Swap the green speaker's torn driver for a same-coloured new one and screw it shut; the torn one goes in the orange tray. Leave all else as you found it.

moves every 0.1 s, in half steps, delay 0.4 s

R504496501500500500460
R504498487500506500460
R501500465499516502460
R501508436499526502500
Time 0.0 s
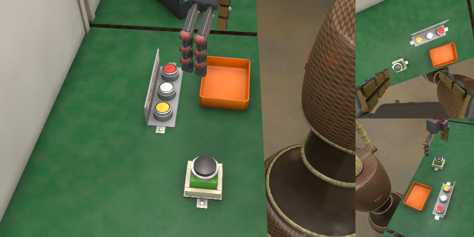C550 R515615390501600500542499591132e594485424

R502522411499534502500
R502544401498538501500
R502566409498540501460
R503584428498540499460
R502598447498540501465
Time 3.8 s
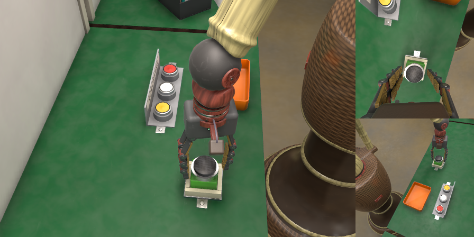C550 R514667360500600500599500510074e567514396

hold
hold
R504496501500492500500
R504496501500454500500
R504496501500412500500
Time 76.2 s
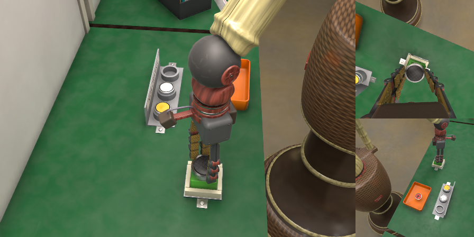C550 R514666360500600500530500405057e579525404

R504496501500602500500
R502496501498614499500
R502496501498616499500
R502496501498616499500
R502496501498616499500
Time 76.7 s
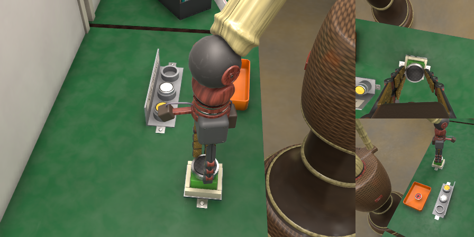C550 R514666360500600500499500400057e579525404

R504496501498616499500
R504496501498616499500
R504496501498616499500
R502496501498616499500
R502496501498616499500
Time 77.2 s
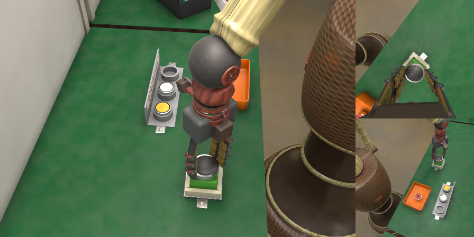C550 R514666360500600500414500449057e578525403

R502496501498616499500
R502496501499616502500
R504496501499618502500
R504496501498618501500
R502498501498616501500
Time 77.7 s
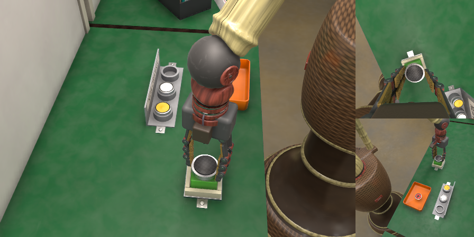C550 R514666360501600500412500548057e577524403

R502498501498616499500
R502498501498616499500
R504496501498616501500
R504496501499616502500
R504496501499616502500
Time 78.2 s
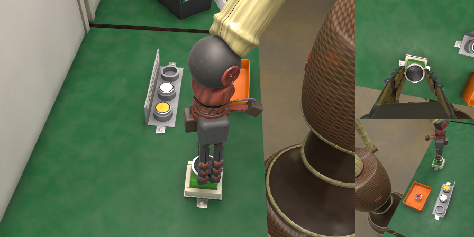C550 R514666360500600500497500600057e577524403

R502498501498616499500
R502498501498616499500
R504496501500592500500
R504496501499548502500
hold
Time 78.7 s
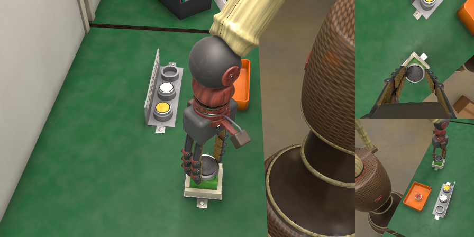C550 R514666360500600500584500554057e577523403

R504496501500500500500
hold
Re518544511
hold
hold
R502496501500500500510
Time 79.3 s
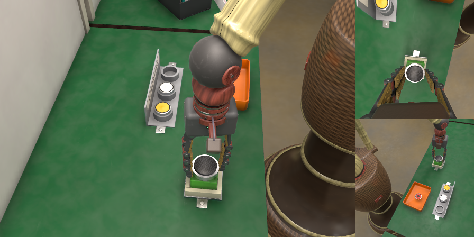C550 R514666360500600500600500504057e577523403

hold
hold
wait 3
R503496503500476500500
R503496503502432501500
R502496501502398501500
